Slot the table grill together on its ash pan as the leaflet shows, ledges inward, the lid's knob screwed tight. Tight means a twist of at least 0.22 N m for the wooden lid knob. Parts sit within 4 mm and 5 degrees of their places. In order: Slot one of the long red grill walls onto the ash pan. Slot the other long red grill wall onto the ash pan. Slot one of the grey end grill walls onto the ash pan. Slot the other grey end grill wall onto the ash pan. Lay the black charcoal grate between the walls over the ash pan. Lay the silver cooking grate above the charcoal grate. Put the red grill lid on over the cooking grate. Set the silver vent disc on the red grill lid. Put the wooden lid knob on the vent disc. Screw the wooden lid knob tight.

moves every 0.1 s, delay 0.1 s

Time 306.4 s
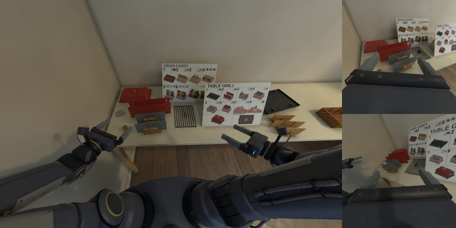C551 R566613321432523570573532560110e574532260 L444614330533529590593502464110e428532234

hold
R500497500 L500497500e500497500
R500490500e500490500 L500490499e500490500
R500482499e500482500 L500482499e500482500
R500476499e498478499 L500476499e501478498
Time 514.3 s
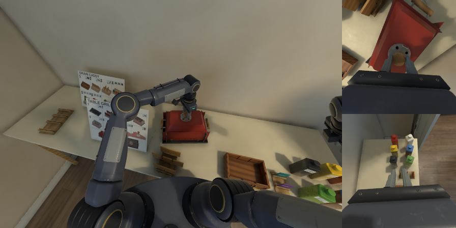C551 R651599295561579490485500401017e577537233 L526645369500600500467500594034e461581325

L499499499500551500500
L499499498500550500500e499507503
L499499498500550500500
L499499499500550500500
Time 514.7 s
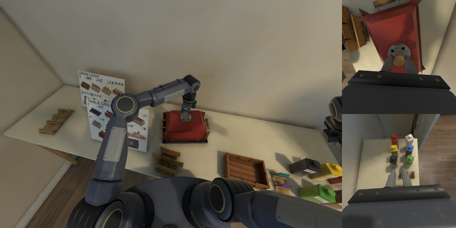C551 R651599295561579490485500401017e577537233 L526646369500600500541500591034e460584326

L499499499500550500500
L499499499500548500500e499507502
L499499499500535500500
L499499499500523500500
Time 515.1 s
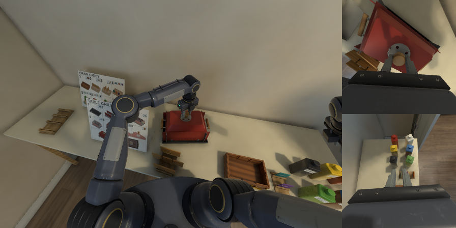C551 R651599295561579490485500401017e577537233 L526646369500600500592500540034e459586327

L499499499501515500500
L499499499501514500500
L499499499500515500500
L499499499500514500500
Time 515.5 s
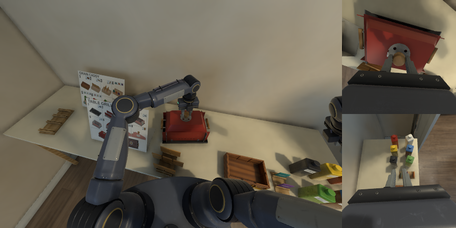C551 R651599295561579490485500401017e577537233 L526646369500600500599500513034e459587327

L499499499500514500500
L499499498500515500500
L500499498500512500500
L500499499500507500500
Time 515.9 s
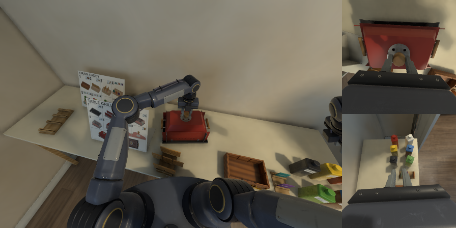C551 R651599295561579490485500401017e577537233 L526646369500600500600500493035e459587327

L500499499500506500500
L500499499500506499500e499504501
L499499499500506499500
L499499499500505500500
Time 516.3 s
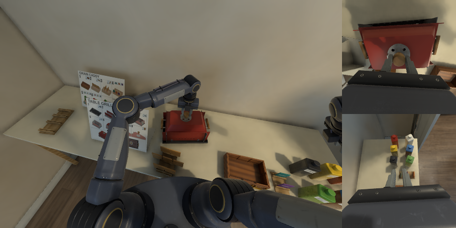C551 R651599295561579490485500401017e577537233 L526646369500600500599500484034e459588328

L499499499501503500500
hold
hold
L499499498500506500500
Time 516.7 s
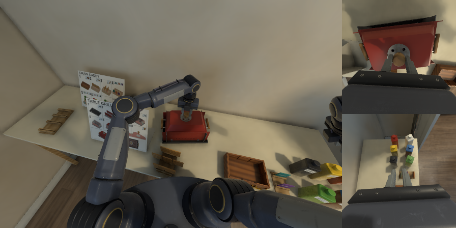C551 R651599295561579490485500401017e577537233 L526645369500600501598500480034e459588328

L499499498500510500500
L499499499500508500500
hold
hold
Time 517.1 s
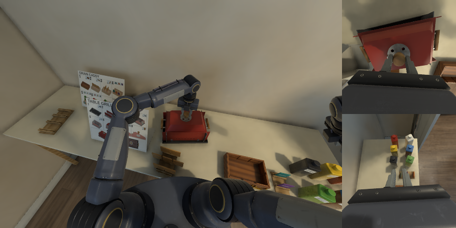C551 R651599295561579490485500401017e577537233 L526645369500600500596500472034e459588328

L499499499500506500500
L499499499500510500500
L499499499500508500500
hold
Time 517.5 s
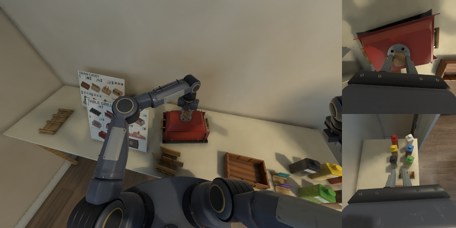C551 R651599295561579490485500401017e577537233 L526645369500600500594500465034e459588328

hold
L499499498500501500521
hold
hold
hold
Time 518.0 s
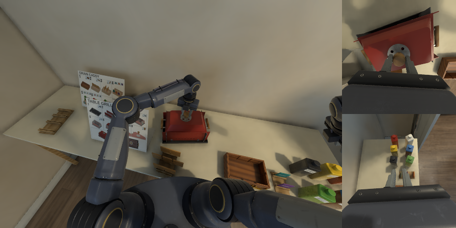C551 R651599295561579490485500401017e577537233 L526645369500600500593500463034e459588328

hold
hold
hold
L499495499
L498489498501500499500
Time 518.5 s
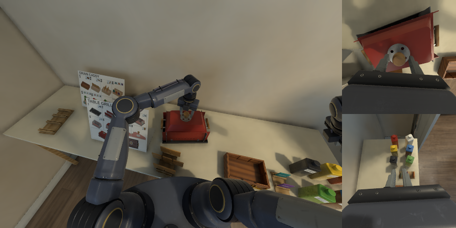C551 R651599295561579490485500401017e577537233 L526645369500600500592500462055e459588328

L496482494503500498500
L492477489506500496500e476486497
L488475481510500493500
L483475475514500491500
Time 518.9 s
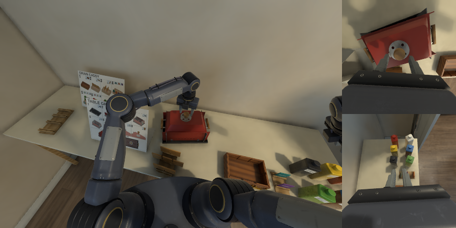C551 R651599295561579490485500401017e577537233 L525639366503600505592499462055e454584327

L480476470516500490500
L480479468516500490500
L482481470515500490500e456479477
L485484474512500492500e466485479
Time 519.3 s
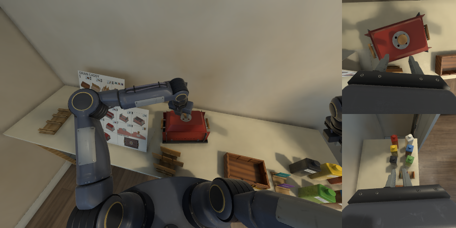C551 R651599295561579490485500401017e577537233 L517629355517595528592495461055e431571319

L488488481508500495500
L493493488503500497500
L496496494501500499500
hold
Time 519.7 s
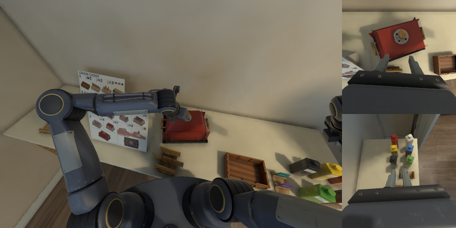C551 R651599295561579490485500401017e577537234 L512623347525588540592492461055e421566312

hold
hold
hold
hold
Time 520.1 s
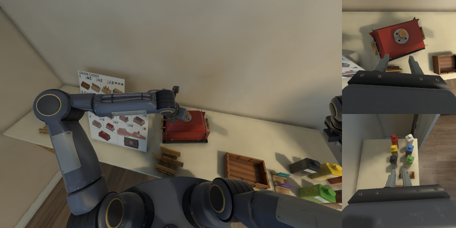C551 R651599295561579490485500401017e577537234 L512623346525588540592492461055e420566311

hold
hold
hold
hold
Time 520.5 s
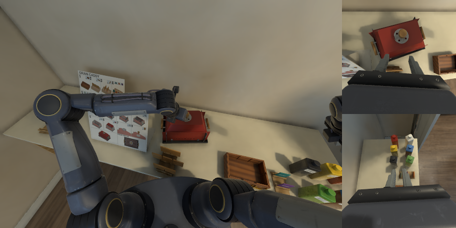C551 R651599295561579490485500401017e577537234 L512623346524588540592492461055e420566311

done
